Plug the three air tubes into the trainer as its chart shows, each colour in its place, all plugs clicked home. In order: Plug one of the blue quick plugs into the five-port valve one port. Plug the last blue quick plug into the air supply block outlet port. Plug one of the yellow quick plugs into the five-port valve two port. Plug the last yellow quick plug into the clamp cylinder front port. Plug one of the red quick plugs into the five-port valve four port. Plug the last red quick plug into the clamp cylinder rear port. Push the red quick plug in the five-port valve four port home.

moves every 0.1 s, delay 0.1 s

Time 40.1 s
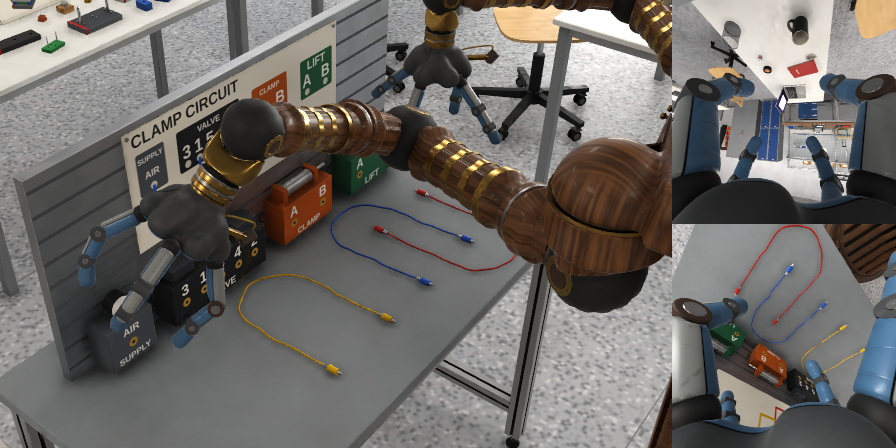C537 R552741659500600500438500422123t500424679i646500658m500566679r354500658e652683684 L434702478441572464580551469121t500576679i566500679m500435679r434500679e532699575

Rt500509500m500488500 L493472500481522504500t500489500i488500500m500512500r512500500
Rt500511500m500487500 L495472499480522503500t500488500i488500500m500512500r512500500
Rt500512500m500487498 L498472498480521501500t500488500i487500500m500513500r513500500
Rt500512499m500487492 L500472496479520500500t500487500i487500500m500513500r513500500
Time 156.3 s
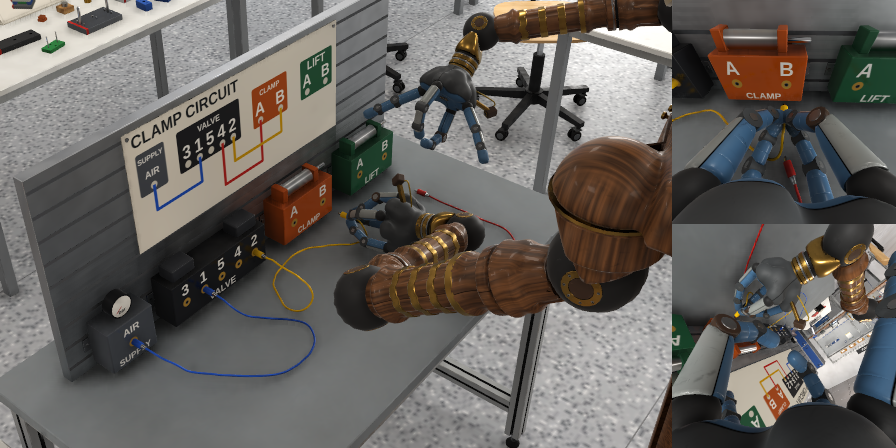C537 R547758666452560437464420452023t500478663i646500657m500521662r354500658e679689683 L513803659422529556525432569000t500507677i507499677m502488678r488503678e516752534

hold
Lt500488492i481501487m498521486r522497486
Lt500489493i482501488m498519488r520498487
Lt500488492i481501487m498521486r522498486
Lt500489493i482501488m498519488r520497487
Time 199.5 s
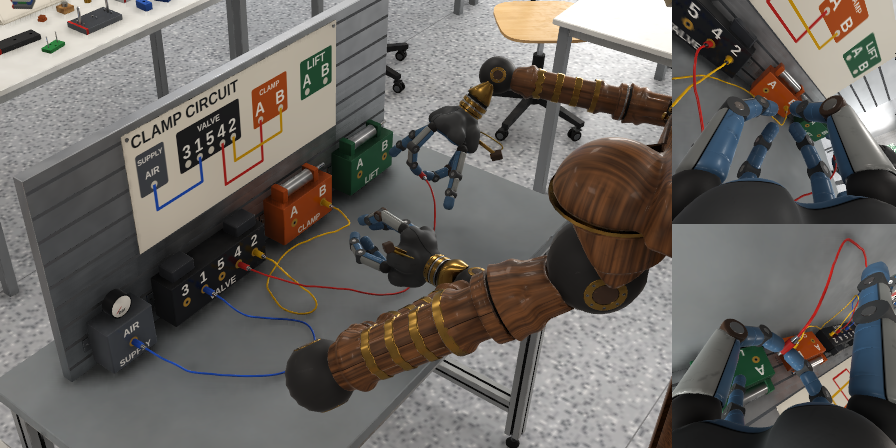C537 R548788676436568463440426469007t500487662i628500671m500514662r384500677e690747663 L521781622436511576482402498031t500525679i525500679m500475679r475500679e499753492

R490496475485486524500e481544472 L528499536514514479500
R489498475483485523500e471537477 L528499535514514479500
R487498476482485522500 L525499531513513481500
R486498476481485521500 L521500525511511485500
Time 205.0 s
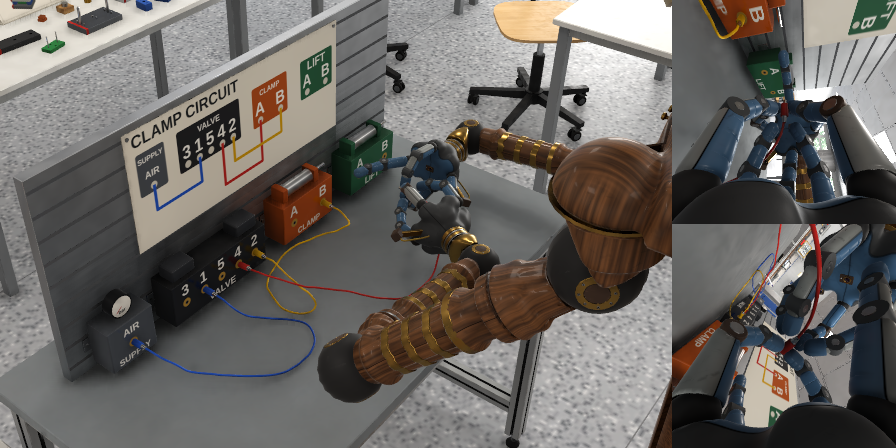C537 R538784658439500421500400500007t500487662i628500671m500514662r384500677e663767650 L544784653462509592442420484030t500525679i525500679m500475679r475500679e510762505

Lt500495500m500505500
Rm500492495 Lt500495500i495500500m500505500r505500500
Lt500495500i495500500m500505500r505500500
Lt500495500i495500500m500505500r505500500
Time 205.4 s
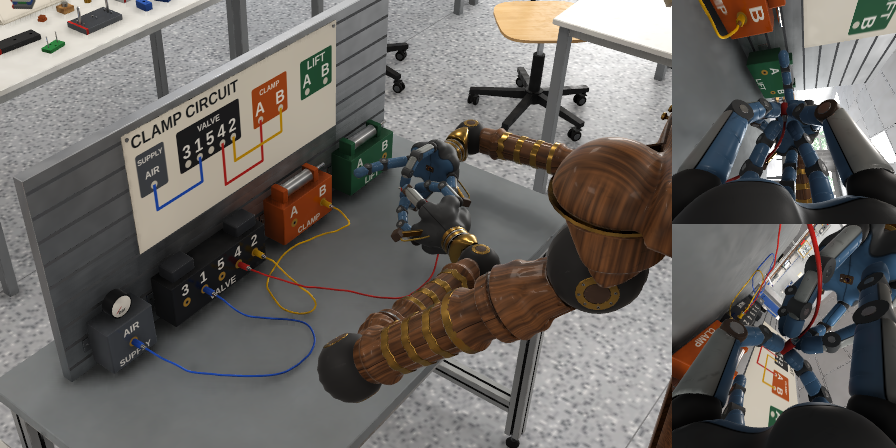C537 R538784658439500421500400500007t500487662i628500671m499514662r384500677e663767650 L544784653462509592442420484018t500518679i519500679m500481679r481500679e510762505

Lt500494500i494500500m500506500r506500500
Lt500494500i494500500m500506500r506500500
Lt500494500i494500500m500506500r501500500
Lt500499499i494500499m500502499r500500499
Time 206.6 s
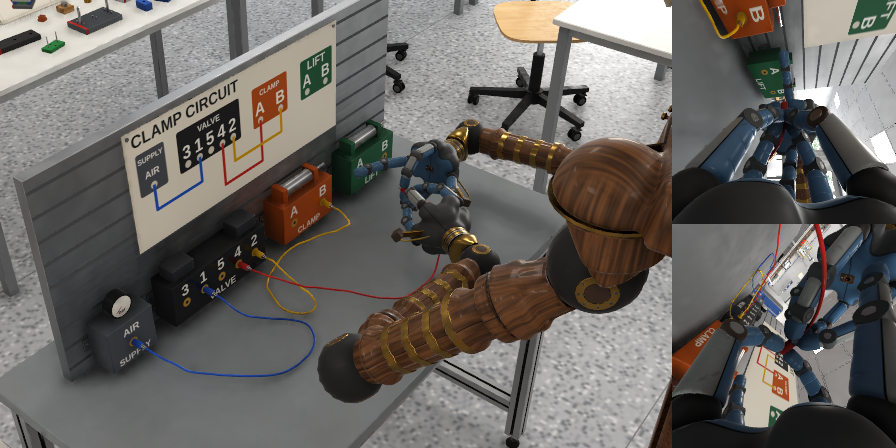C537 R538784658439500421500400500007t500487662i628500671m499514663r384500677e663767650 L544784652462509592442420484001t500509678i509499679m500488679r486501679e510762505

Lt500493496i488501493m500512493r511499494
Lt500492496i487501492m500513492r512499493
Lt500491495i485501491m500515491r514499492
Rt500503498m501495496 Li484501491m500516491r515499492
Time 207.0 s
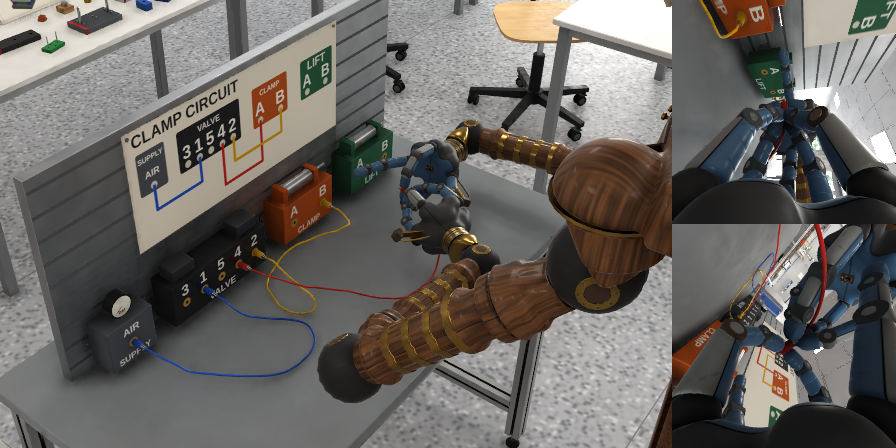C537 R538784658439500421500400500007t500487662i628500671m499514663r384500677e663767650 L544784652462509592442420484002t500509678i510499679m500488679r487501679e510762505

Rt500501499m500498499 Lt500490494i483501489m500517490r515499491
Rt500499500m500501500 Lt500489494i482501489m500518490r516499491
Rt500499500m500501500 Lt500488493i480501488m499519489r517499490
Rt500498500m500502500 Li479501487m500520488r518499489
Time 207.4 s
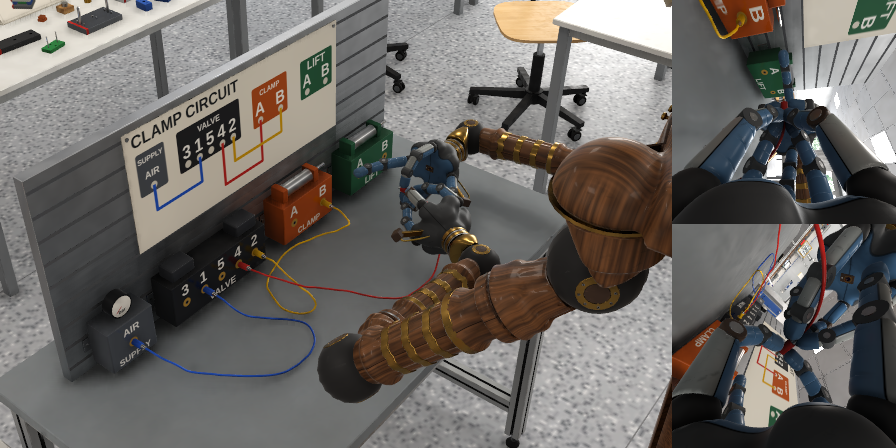C537 R538784658439500421500400500010t500486663i628500671m499515663r384500677e663767650 L544784652462509592442420484001t500509678i510499679m500488679r487501678e510762505

Rt500497500m500503500 Lt500491495i484501491m500515491r513499492
Rt500493500i504500497m501507500r493500497 Lt500496498i492501496m499508496r507498497
Ri508500494m501506500r483500491
Ri512500491m501504500r480500489 Lr507498496
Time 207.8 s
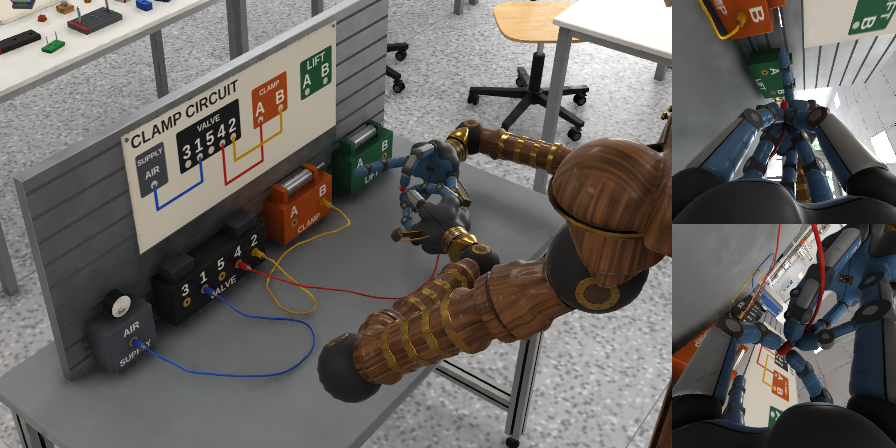C537 R538784658439500421500400500021t500479663i631500669m499520663r377500674e663768650 L544784653462509592442420484001t500509679i508499679m501489679r487502679e510762505

Ri511500492r484500489
R503499501i510500492r488500491
R511499512r495500496 Lt500495497
R520498524i504500496
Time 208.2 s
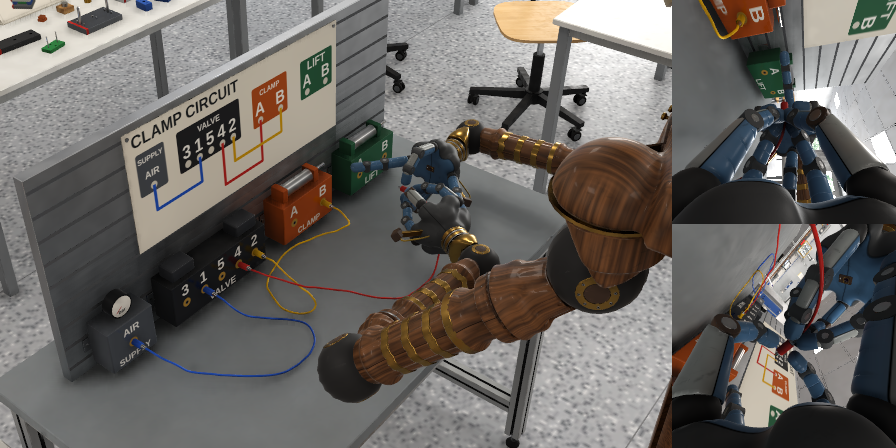C537 R540785660439500421500400501024t500478663i644500660m500522663r362500665e664767651 L544784653462509592442420484001t500509679i508499679m501489679r487502679e510762505

R527498534501499500500r495500496
R530497537504498499500i502500498r495500496 L499500498499500501500
R524491529513495496500i505500496r495500495 L491501495494499506500
R515486517522492493500 L483501491488497512500
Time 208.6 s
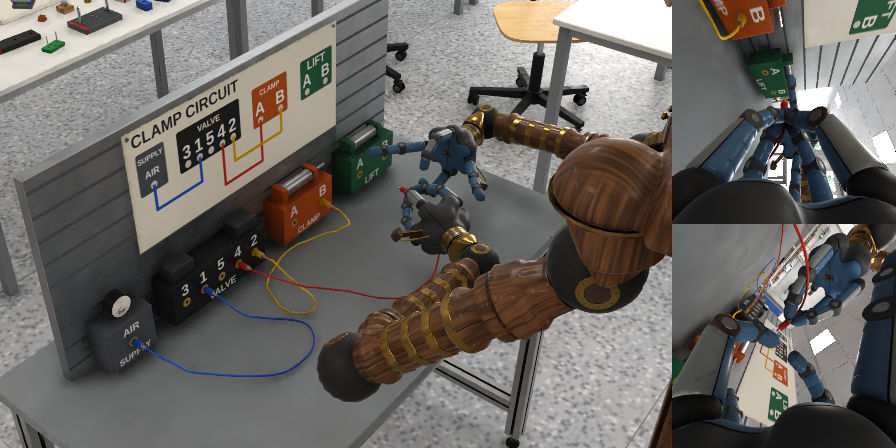C537 R551784674440504420498400496024t500478663i642500661m500522663r357500661e665762656 L543785652462510592444419485001t500509678i508499679m501489679r487502679e509762505

R507483506526491492500i502500498r496500496 L476501488483496516500
R502483500527490491500r497500497 L473503487481496519500
R500484497527490491500r497500497 L472503487480496520500e481467516
R500484496526491492500 L472503487479496520500
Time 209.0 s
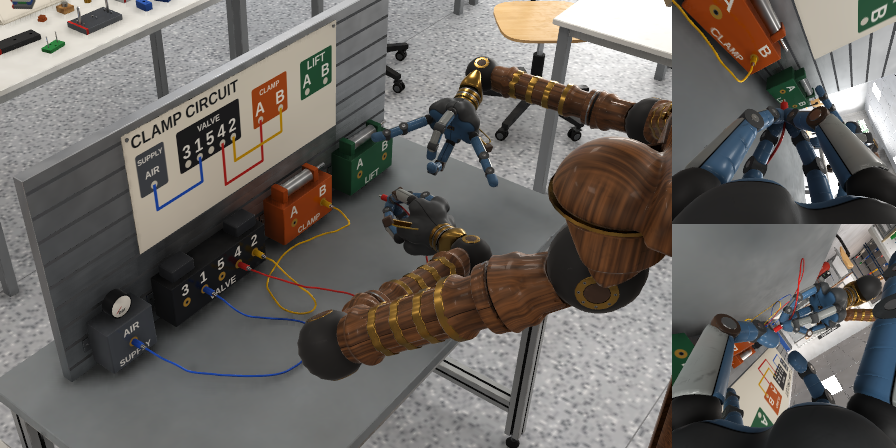C537 R554778677456547423489412453024t500478663i646500658m500522663r359500662e670743669 L531787647451522585471405509001t500509678i508499679m501489679r487502679e500749509

R500484496526491492500r497500497e498466518 L472504488479495520500
R501484496527490491500r497500497 L472504488479495520500
R500484496527490491500r497500497 L472503487479495520500
R500484495526491492500r493500494 L472504487480495520500
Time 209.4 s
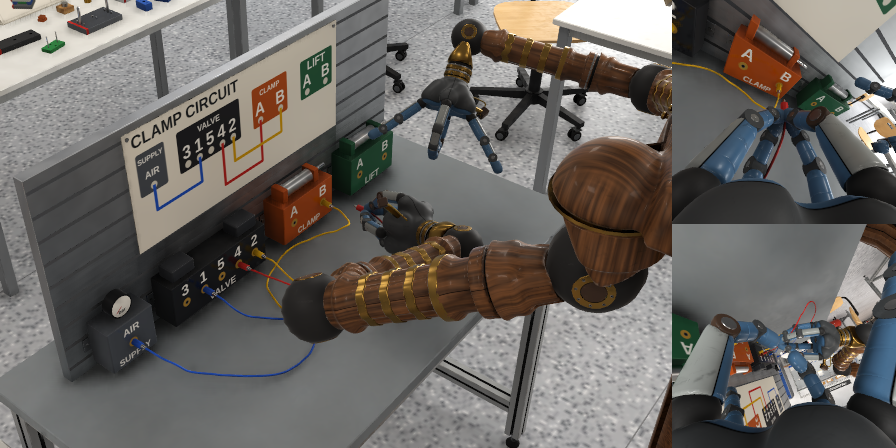C537 R555774677472575440488436424024t500478663i646500658m500522663r361500664e670731675 L519789642440530574496406534001t500509678i508499679m501489679r487502679e496739514

R500485495526491492500 L473505487480495520500
R500486495526491492500r492500493 L472506488480495519500
R500486495526490492500r497500497 L472511491481496517500
R500486494525491492500 L474518495485496515500
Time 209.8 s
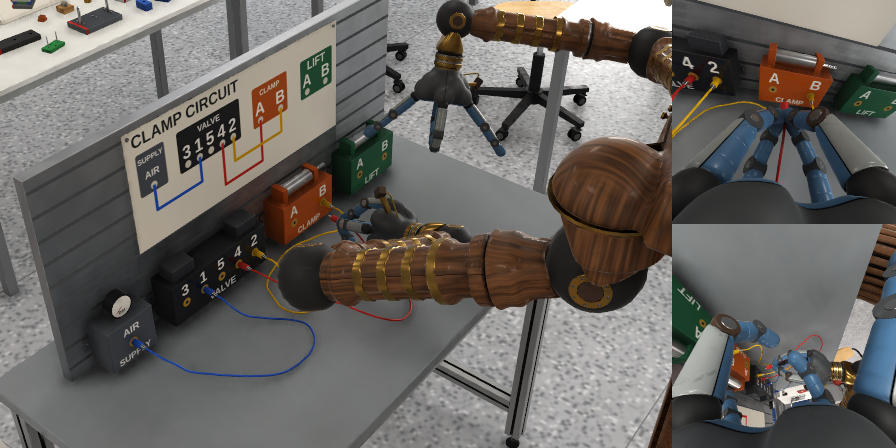C537 R555769676489595472495472404024t500478663i646500658m500522663r354500658e667713681 L506792637427530561519423560000t500509678i508499679m501489679r487502679e494730522

R500488495521493493500e481471505 L480524501491497508500
R500491496515494495500e482482502 L487524505497499502500
R501495498508497497500 L494514502
R501498498 L500503499500500500500
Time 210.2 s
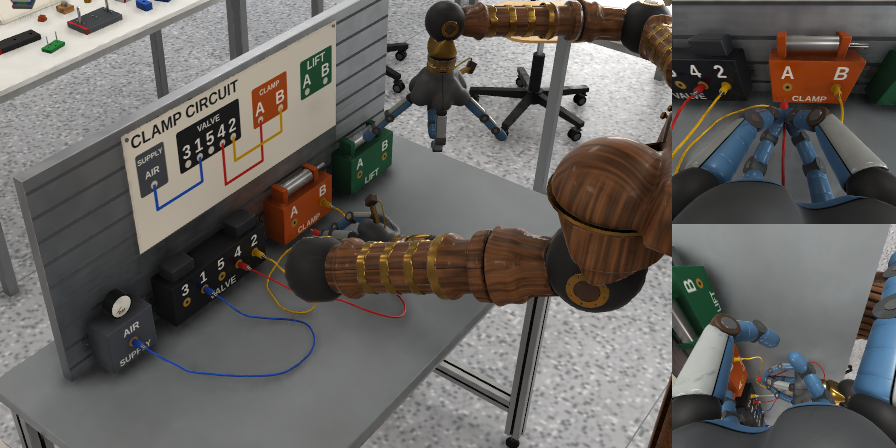C537 R556765676499600499504499400024t500478663i646500658m500522663r354500657e661700684 L498802638422528556525432569000t500509678i508499679m501489679r487502679e497730527

L502499499
hold
L500499499
hold
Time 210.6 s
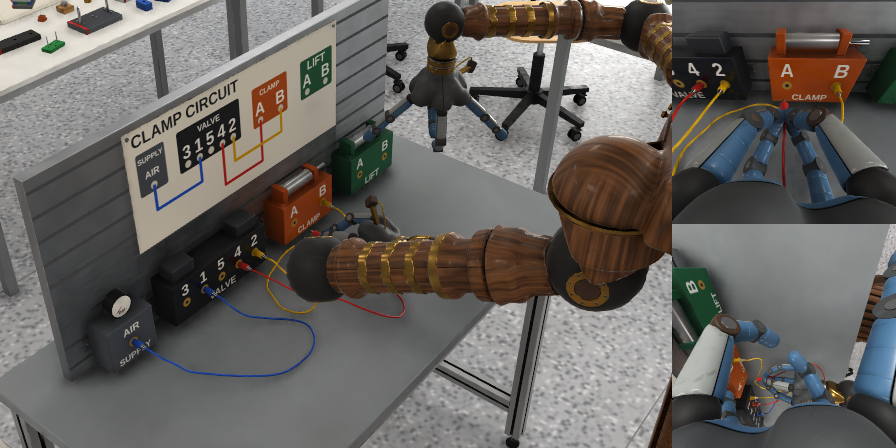C537 R556765676500600500504500400024t500478663i646500658m500522663r354500657e660699684 L498802638422528556525432569000t500509678i508499679m501489679r487502679e497730527

hold
hold
L493498504498502497500
L486496510495505493500
L483495511494505492500
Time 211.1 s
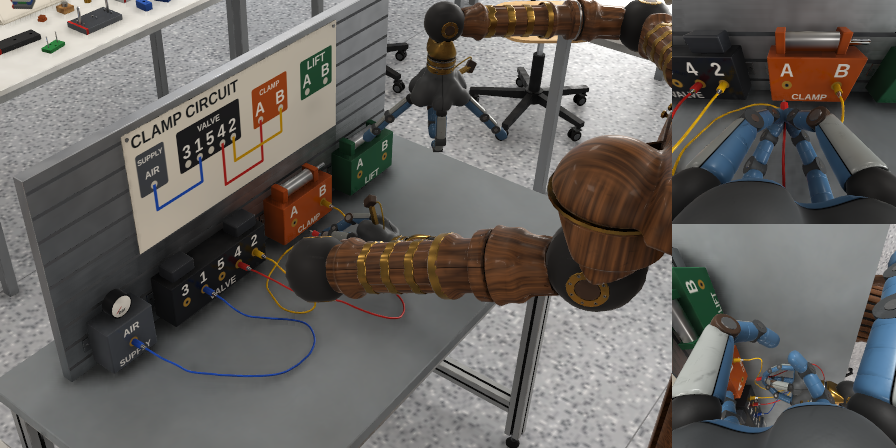C537 R556765676500600500504500400024t500478663i646500658m500522663r354500657e660699684 L497802639423530556525433570000t500509678i507499679m501489679r487502679e496729527

L485496509495505493500
L489497507497503495500
L492498505
L494499504
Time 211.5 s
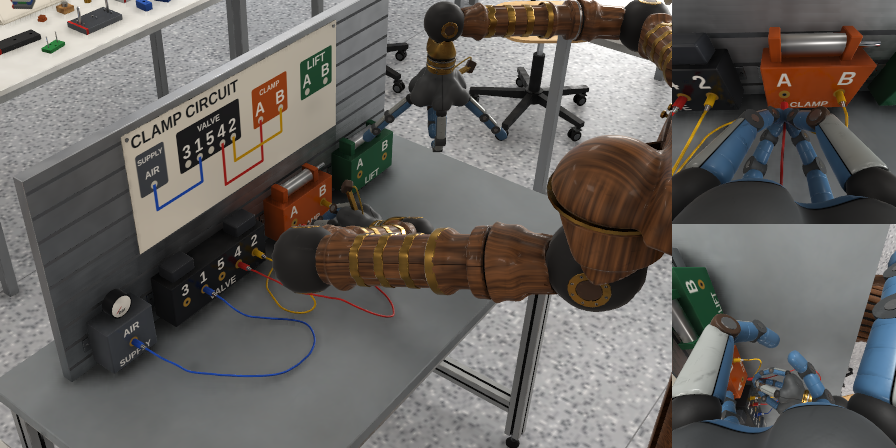C537 R556765676500600500504500400024t500478663i646500658m500522663r354500657e660699684 L490801644430542558522436573000t500509678i507499679m501489679r487502679e492722524

L494499504500501500500
L494499503
L494499502
L494499503i492501495m500510494r509498495
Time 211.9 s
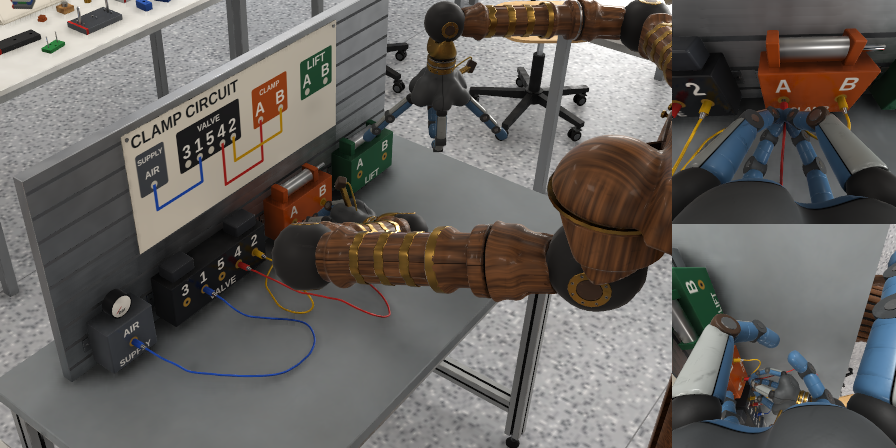C537 R556765676500600500504500400024t500478663i646500658m500522663r354500657e660699684 L488801646431542558523436573000t500509678i507499679m500489679r487502679e492721525

L493499504t500494497i491501495m500511494r510498495
L491499505i490501494m500512493r512498494
L490499505t500493496i489502493m500513492r513498493
L491499504t500492495i487502492m500515491r514499492
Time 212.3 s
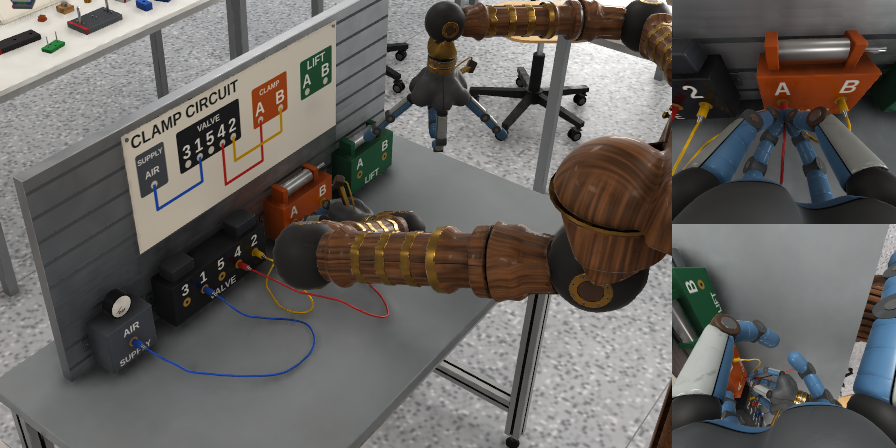C537 R556764676500600500504500400024t500478663i646500658m500522663r354500657e660699684 L487801647431542559523436573000t500508678i507498678m500489679r487501679e492721525

L494499502t500492495i486502492m500516491r515499492
L496499500t500491495i485502491m500517490r516499491
L499499498t500490494i484502490m500518489r517499490
L502499497i483502489m500519489r518499490
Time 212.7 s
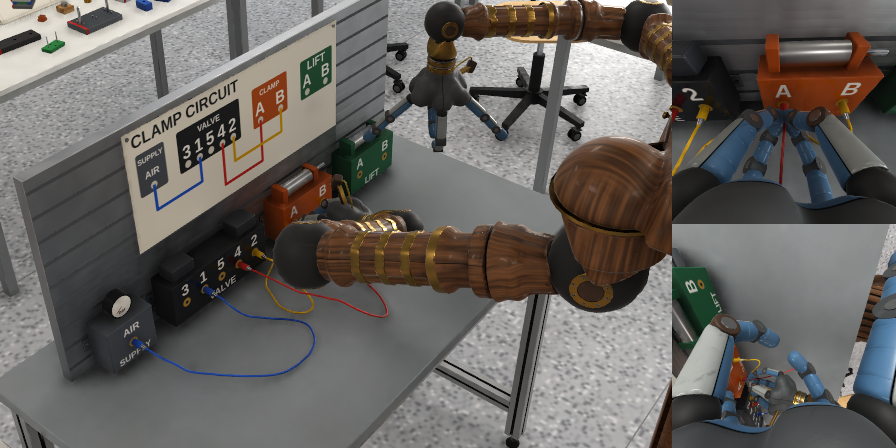C537 R556765676500600500504500400024t500478663i646500658m500522663r354500657e660699684 L487801647431542559523436573000t500508678i507498678m500488679r487501678e492721525

L504499495t500489493i482502488m499520488r519499489
hold
Lt500493496i488502492m499514492r512498493
L503499497t500496498i493501496m499508496r507498496
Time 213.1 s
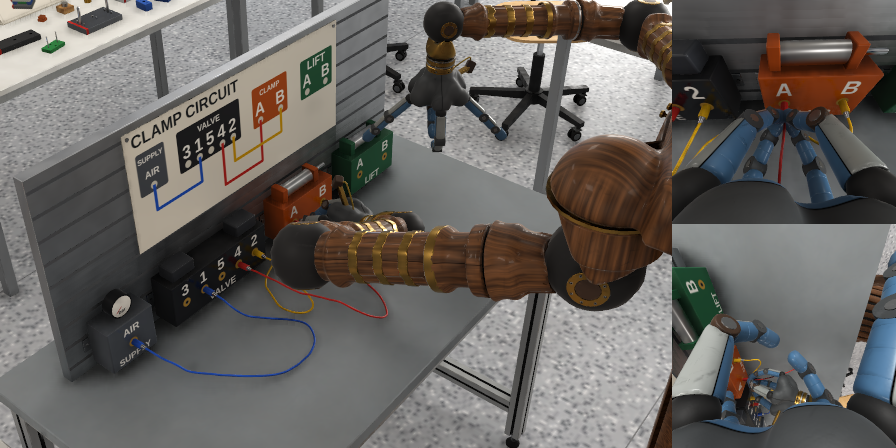C537 R556765676500600500504500400024t500478663i646500658m500522663r354500657e660699684 L487801647431542559523436573000t500508678i507498678m501490679r488502678e492721525

hold
hold
hold
hold
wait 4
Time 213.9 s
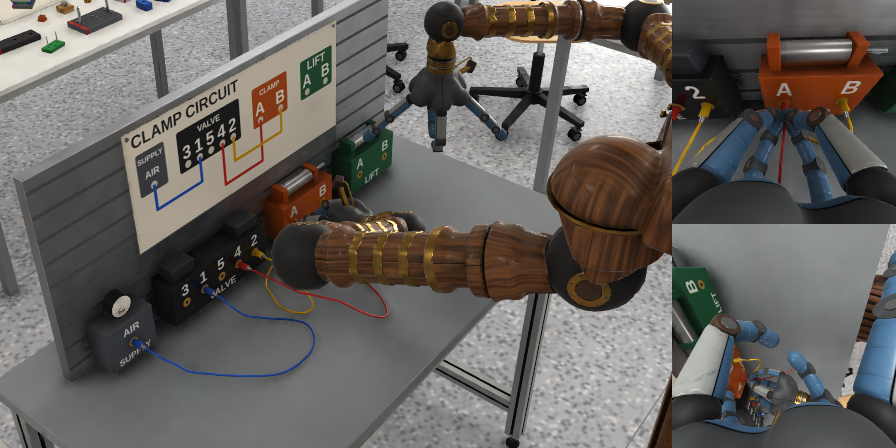C537 R556765676500600500504500400024t500478663i646500658m500522663r354500657e660699684 L487801647431542559523436573000t500509679i507498678m501489679r487502679e492721525

hold
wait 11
R508490501t500495500m500505500 L502500498t500496497i494502496m499507495r507498496
R517480504t500492500m500508500 Lt500504499i503502499m499499497r499498498
R521475506 L501499498t500512500i516501501m499488499r490498500
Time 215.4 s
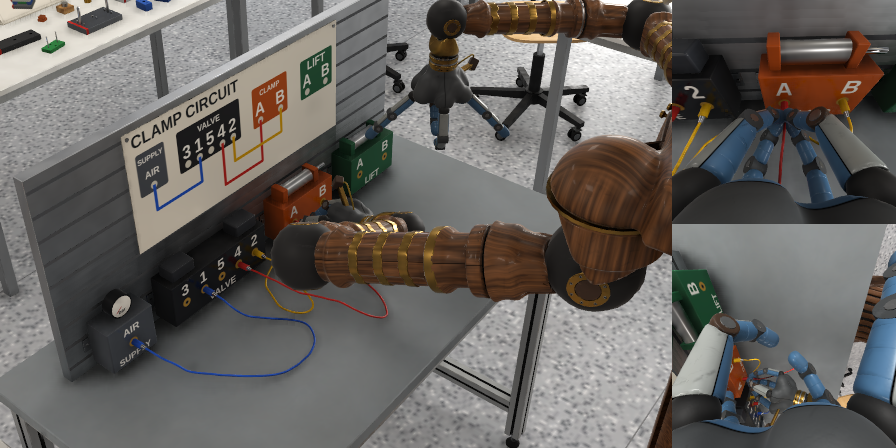C537 R558762677500600500504500400029t500475663i646500658m500524663r354500657e661698684 L487801647431542559523436573000t500509678i507499678m501489679r487502679e492721525

R522475506 Lt500517501i519501501m499484500r486498500
R521476506 L503498497t500515501i517500501m499484501r486499501
R521475506 L505496495i510500501m500491501r492500501
R521475507 L514491488
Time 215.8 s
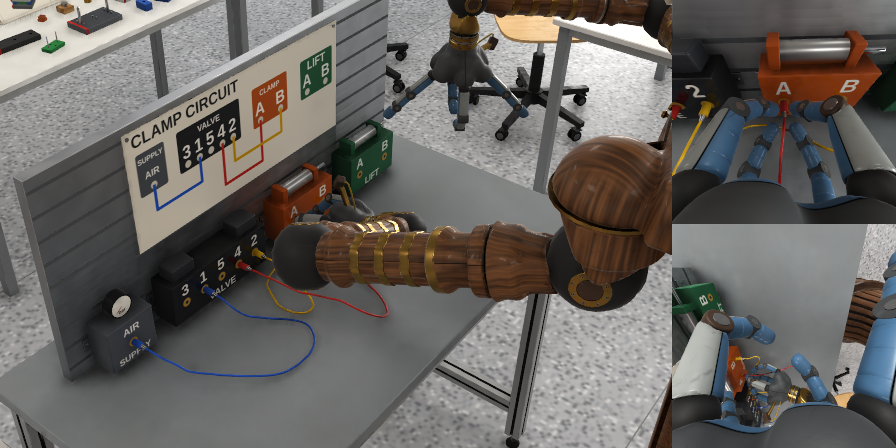C537 R568751680499600500504500400040t500470663i646500658m500530663r354500657e671692684 L488801646431542559523436573033t500526679i525500678m500474678r474500678e492721525

R520475506 L523483481
R520477505 L528471477
R517480504e512484498 L530460476e497494498
R510488502e505486499 L531455475e493483497
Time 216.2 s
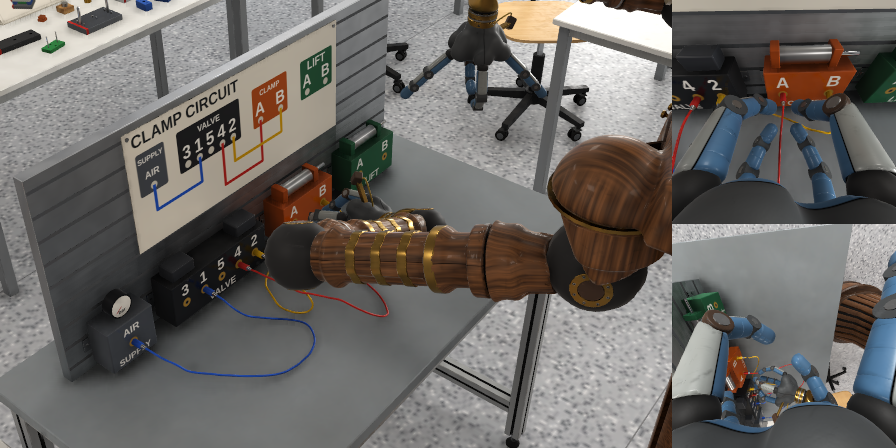C537 R577740684499600500504500400040t500470663i646500658m500530663r354500657e681684683 L500789637431542559523436573036t500528679i528500679m500472679r472500679e489718521

L531455474e494479500
L531455474
L532458474
L528464478
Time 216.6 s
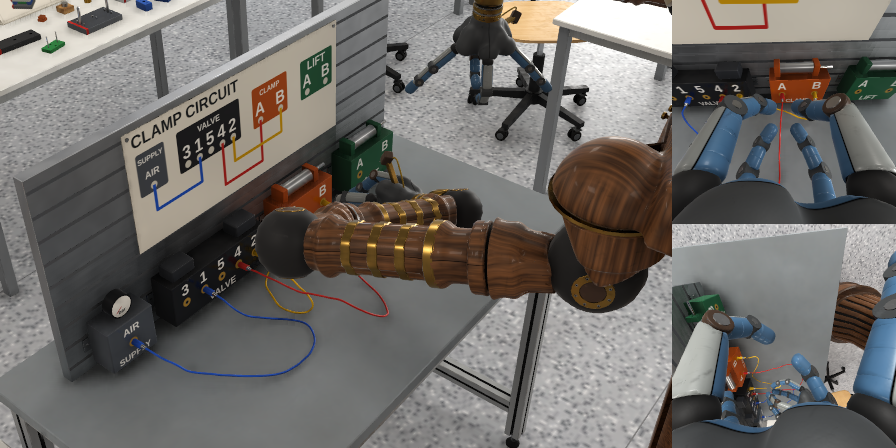C537 R578740684500600500504500400040t500470663i646500658m500530663r354500657e682683683 L512772627431542559523436573036t500528679i528500679m500472679r472500679e486711520

L521472483
L511484491
L504495496
hold
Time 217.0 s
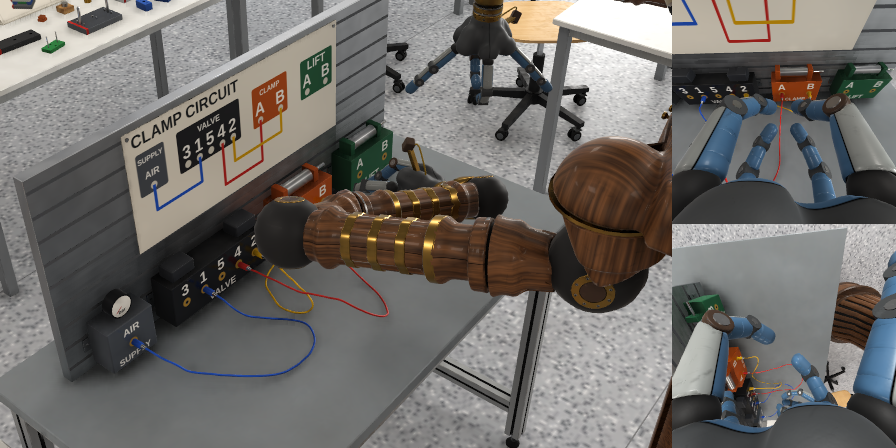C537 R578740684500600500504500400040t500470663i646500658m500530663r354500657e682683683 L520762621431542559523436573036t500528679i528500679m500472679r472500679e486707521

hold
hold
hold
R501498498
R501498498 L501499498
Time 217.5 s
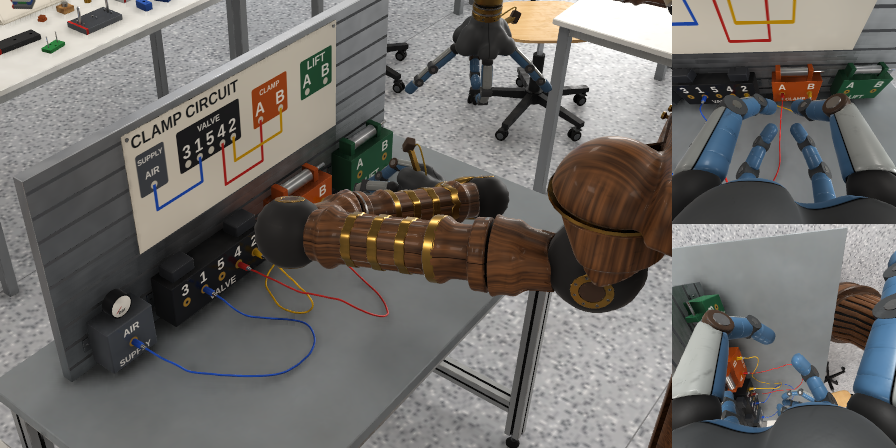C537 R578740684500600500504500400040t500470663i646500658m500530663r354500657e682683683 L520762621431542559523436573036t500528679i528500679m500472679r472500679e486707521

hold
L501499499
hold
hold
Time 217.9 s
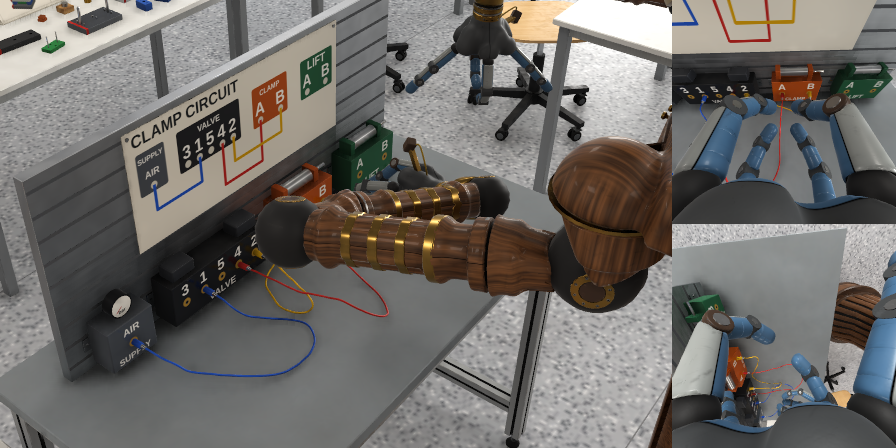C537 R578739684500600500504500400040t500470663i646500658m500530663r354500657e682683683 L520762621431542559523436573036t500528679i528500679m500472679r472500679e486707522

L486506490501499501500i499500500r501500500
L470514482502498502500t500495498i493500497m500507497r507500497
L458520476503498503500t500498500i498500500m500502500r502500500
L452522473503498504500t500497499i496500498m500504498r504500498
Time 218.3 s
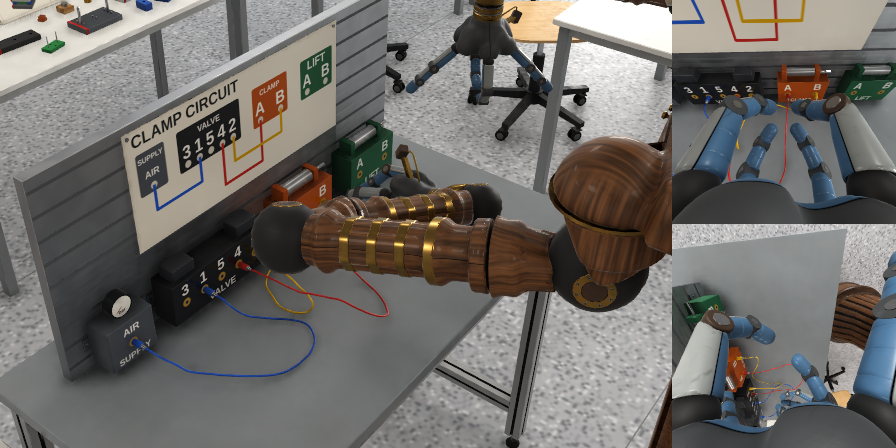C537 R578739684500600500504500400040t500470663i646500658m500530663r354500657e682683683 L511766617429539558523435573031t500526678i525500678m500475677r476500678e483707512

L450523472503498504500t500493497i489500495m500510495r511500495
R501499499 L451523473503497504500t500500501i499500500m500500501r501500500
L454524477503497503500t500497499i495500498m500505498r505500498
L457526481502498503500t500503503i507500504m500494504r493500504
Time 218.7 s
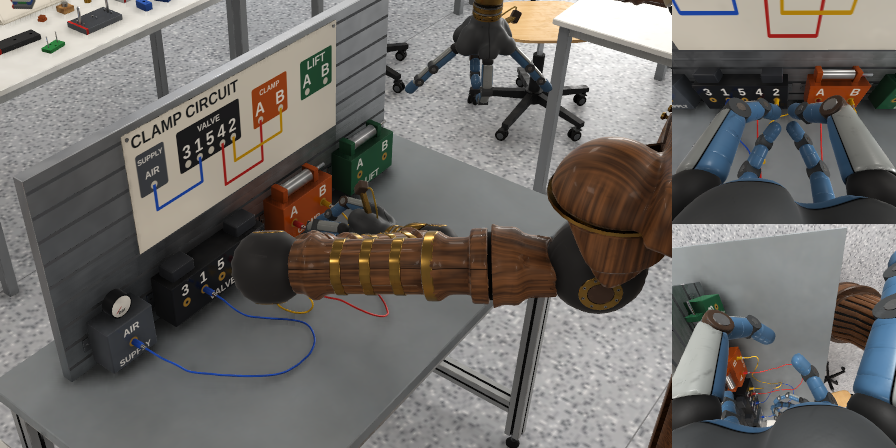C537 R578739684500600500504500400040t500470663i646500658m500530663r354500657e682683683 L492776607425533557524433571021t500521676i518500675m500481675r482500675e479707499

L460528488502499502500t500502501i505500503
L465530495502499502500m500496503
L472531504
L478530511
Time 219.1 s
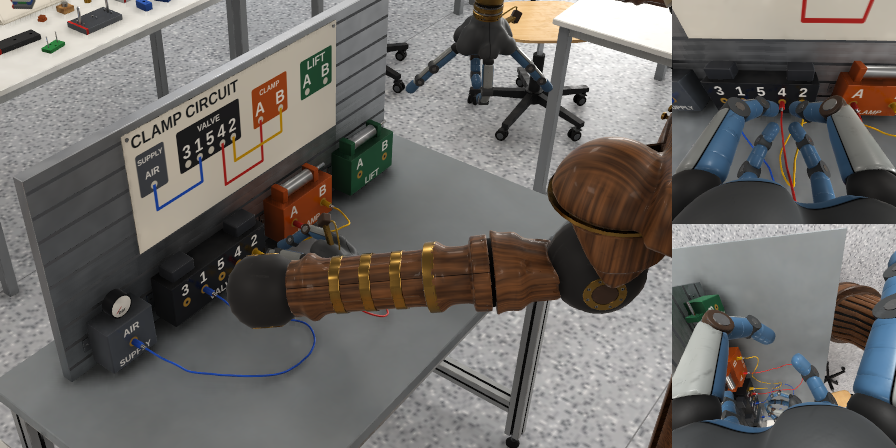C537 R578739684500600500504500400040t500470663i646500658m500530663r354500657e682683683 L472790602422528556525432569029t500525679i524500679m500475679r476500679e479712492

L482523512
L486515511
L488508510
L489505508
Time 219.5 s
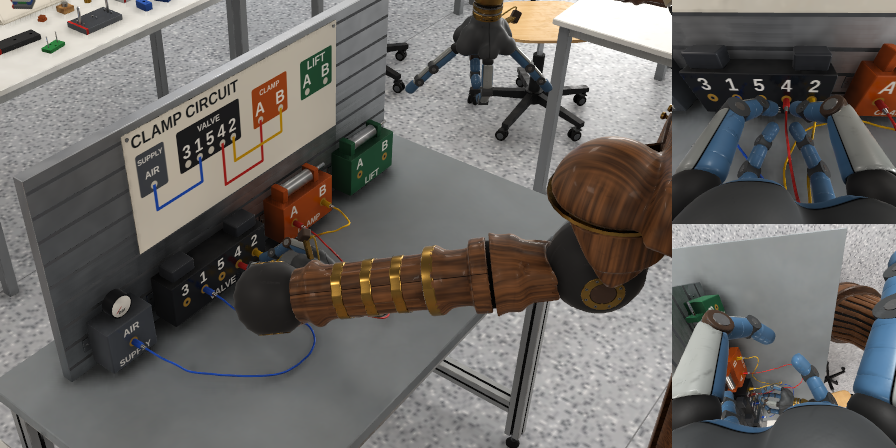C537 R578739684500600500504500400040t500470663i646500658m500530663r354500657e682683683 L464799608422528556525432569029t500525679i524500679m500475679r475500679e481716495

L489504507
L491504507
L495502504
hold
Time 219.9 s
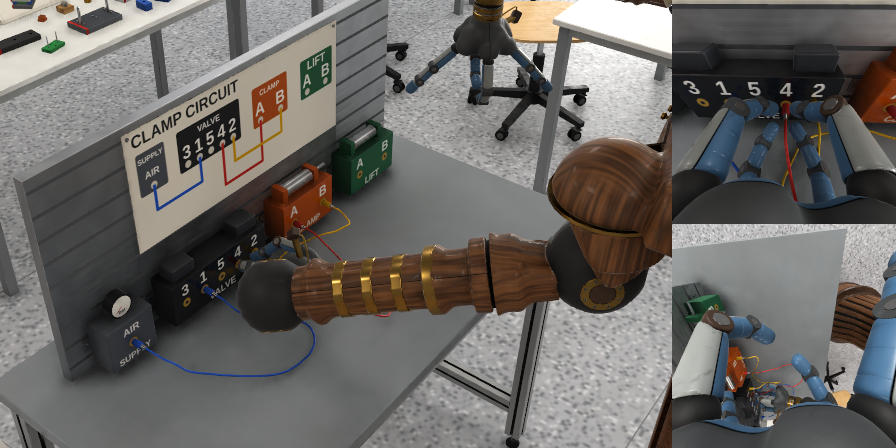C537 R578739684500600500504500400040t500470663i646500658m500530663r354500657e682683683 L460801611422528556525432569029t500525679i524500679m500476679r475500679e481717497

hold
L500499498
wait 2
Lt500497500i496500500m500504500r504500500
Lt500496500i495500500m500505500r505500500
Lt500496500i495500500m500506500r505500500
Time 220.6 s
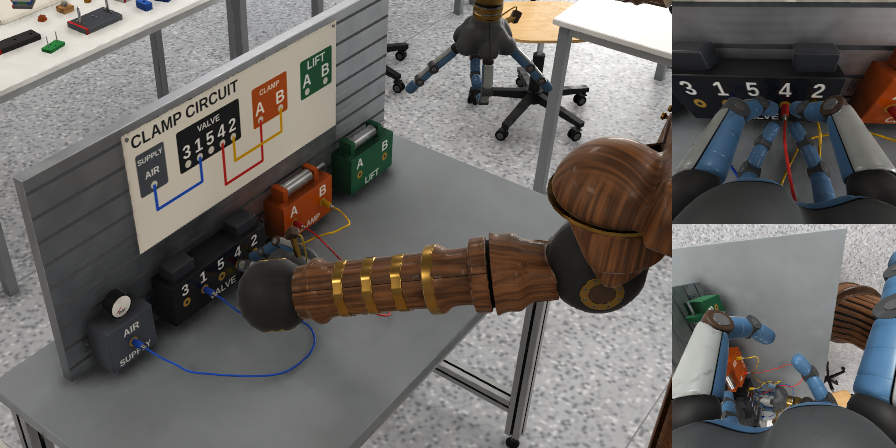C537 R578739684500600500504500400040t500470663i646500658m500530663r354500657e682683683 L460801611422528556525432569028t500524679i524500679m500476679r476500679e481717497

Lt500496501i494500500m500506500r505500500
Lt500496501i495500500m500506500r505500500
Lt500495500i494500500m500506500r506500500
Lt500494499i494500499m500506499r506500499
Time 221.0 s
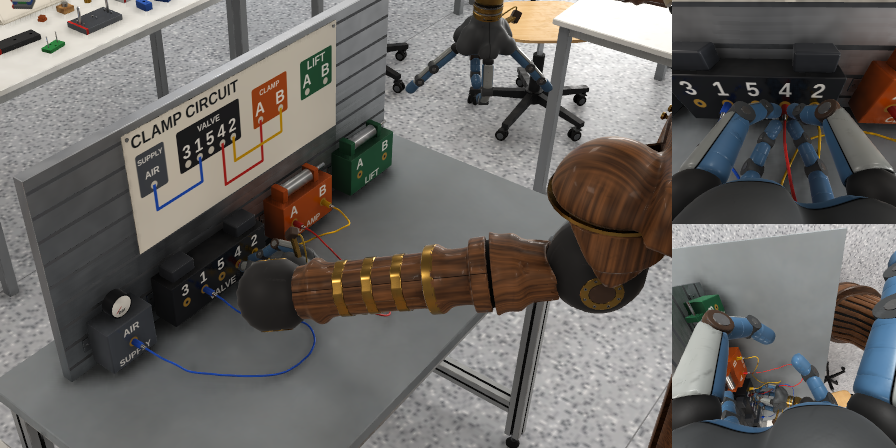C537 R578739684500600500504500400040t500470663i646500658m500530663r354500657e682683683 L460801611422528556525432569015t500518680i517500679m500484680r483500679e481717497

Lt500494499i494500499m500506499r506500499
Lt500495500i494500500m500506500r503500500
Lt500495500i495500500m500501500r500500499
Lt500495500i493500500r500500499
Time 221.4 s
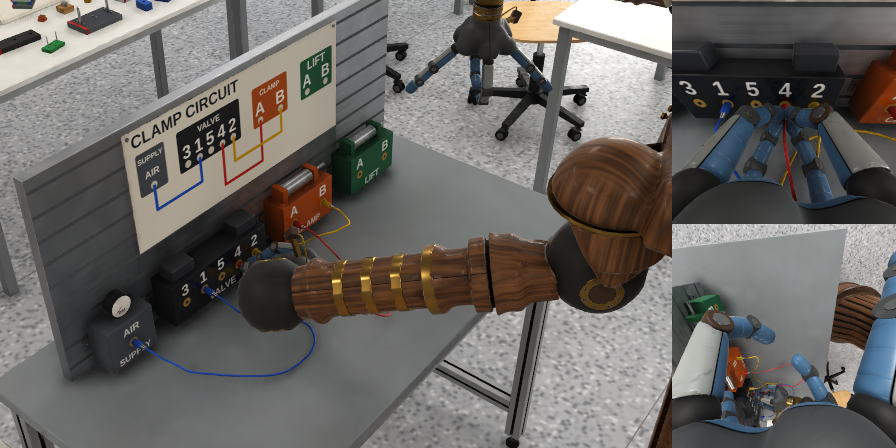C537 R578739684500600500504500400040t500470663i646500658m500530663r354500657e682683683 L460802611422528556525432569005t500512679i512500680m500488681r486500680e481717497

Lt500499499i491500500
Lt500496498i492500498m500507497r505500498
Lt500493496i490501492m501513494r510500495
Lm501513494r511500495
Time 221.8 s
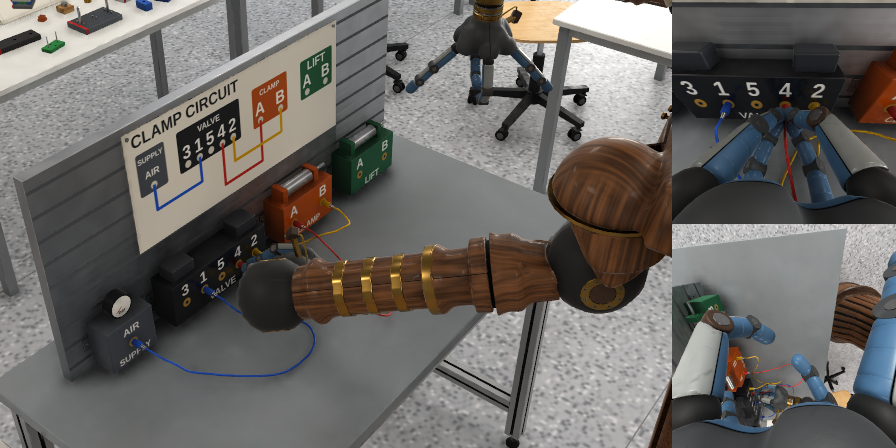C537 R578739684500600500504500400040t500470663i646500658m500530663r354500657e682683683 L460801611422528556525432569004t500511679i508499682m499487680r484500680e481717497

Lt500493496i490500492m501513493r512500494
L499499500i489501493m500513493r513499494
L497499502t500492495i488501493m500514492r514499493
L494499503t500491495i487501492m500516491r515499492
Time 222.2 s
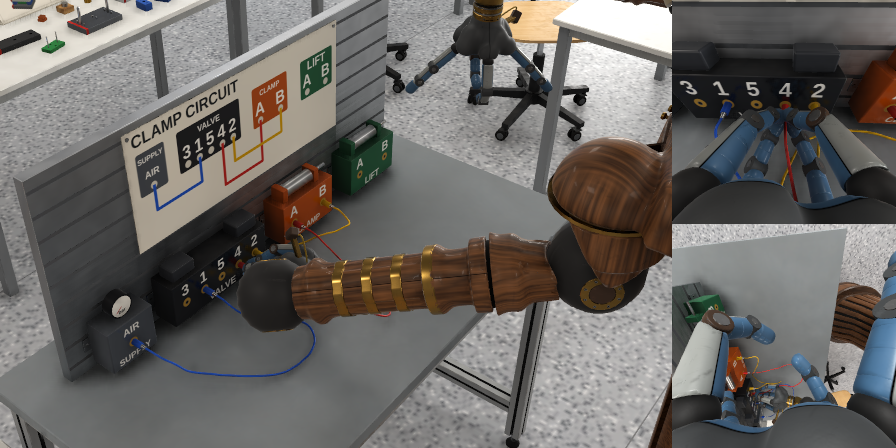C537 R578739684500600500504500400040t500470663i646500658m500530663r354500657e682683683 L460801611422528556525432569000t500509679i507499679m500489680r486501680e481717497

L492499504t500490495i486501492m500517491r516499491
L491499505t500490494i485501490m500518489r517499490
Lt500489494i484502490m500519489r518500490
L493499503t500489493i483502489m500521488r519500489
